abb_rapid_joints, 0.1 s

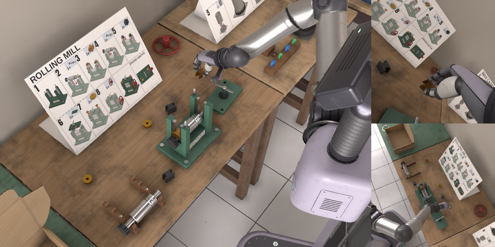R joints 170 50 -22 122 36 32 -67, 456 -398 132, 17 -7 -98, 85 -50 18, 15, tips 11 29 106, 18 57 107, 2 57 107, -11 70 102. Torso joints 732. Base. Camera 258 610 1241, 14 -57 -81, -97 -24 0
MoveAbsJ [169.8,50.1,-22.5,121.7,36.1,32.0,-66.5], vmax, fine, tool0;
g_MoveTo 15.4;
Set_thumb [10.6,29.1,105.6];
Set_index [18.0,57.2,107.1];
Set_middle [2.0,57.1,107.2];
Set_ring [-10.6,70.1,102.4];
Set_torso [732.2];
Set_base [0.0,0.0,0.0];

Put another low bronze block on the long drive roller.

MoveAbsJ [167.6,38.6,-12.5,130.1,54.8,49.8,-53.4], vmax, fine, tool0;
g_MoveTo 0.9;
Set_thumb [11.3,48.3,98.8];
Set_index [17.7,49.6,105.4];
Set_middle [2.9,48.5,104.4];
Set_ring [-10.6,70.3,102.4];
Set_base [-0.1,0.1,0.0];
